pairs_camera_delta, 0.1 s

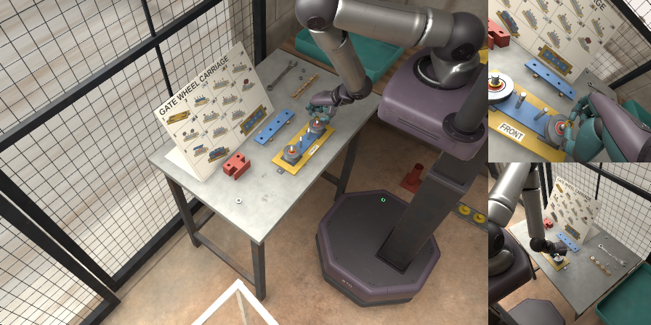R 265 -156 1342, 6 58 81, -76 -50 42, 5, tips 18 32 106, 18 60 108, 7 45 62, -10 43 56, -22 42 51. Base. Camera 1883, -6 -58 -81

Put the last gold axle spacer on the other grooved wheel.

position x=+1 y=+9 z=+13 grip=-5 thumb thumb_x=+0 thumb_y=+5 thumb_z=-3 index index_x=+1 index_y=-7 index_z=-3 middle middle_x=+0 middle_y=+0 middle_z=+0 ring ring_x=+0 ring_y=+0 ring_z=+0 little little_x=+0 little_y=+0 little_z=+0 | base forward=+0 left=+0 turn_left=+0.0
